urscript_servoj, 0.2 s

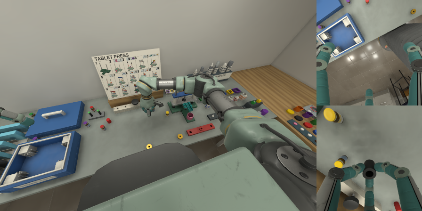R joints 72 23 -88 89 -139 102 107, 510 -91 98, 0 0 -100, -31 95 0, 22, tips 0 -18 147, 17 10 146, -16 10 147. L joints 131 67 -96 122 -111 138 -82, 329 331 451, 0 0 -100, 0 -100 0, 142, tips 0 82 147, 71 -41 147, -71 -41 147. Torso joints 473. Base. Camera 99 -22 683, 59 -20 -78, -31 -95 0
servoj([1.2535, 0.4076, -1.5345, 1.5618, -2.4190, 1.7855, 1.8597]) # right
rq_move(215) # right
set_thumb([0.000, -0.018, 0.147]) # right
set_index([0.017, 0.010, 0.146]) # right
set_middle([-0.016, 0.010, 0.147]) # right
servoj([2.2945, 1.1666, -1.6756, 2.1369, -1.9301, 2.4041, -1.4385]) # left
rq_move(0) # left
set_thumb([0.000, 0.082, 0.147]) # left
set_index([0.071, -0.041, 0.147]) # left
set_middle([-0.071, -0.041, 0.147]) # left
set_torso([0.473])
set_base([0.000, 0.000, 0.0000])

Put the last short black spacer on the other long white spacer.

servoj([1.3793, 0.4940, -1.5151, 1.6344, -2.3400, 1.8802, 1.7901]) # right
rq_move(241) # right
set_thumb([0.000, -0.012, 0.145]) # right
set_index([0.011, 0.006, 0.144]) # right
set_middle([-0.008, 0.004, 0.144]) # right
servoj([2.2945, 1.1662, -1.6750, 2.1377, -1.9296, 2.4038, -1.4371]) # left
set_base([0.000, 0.000, -0.0002])
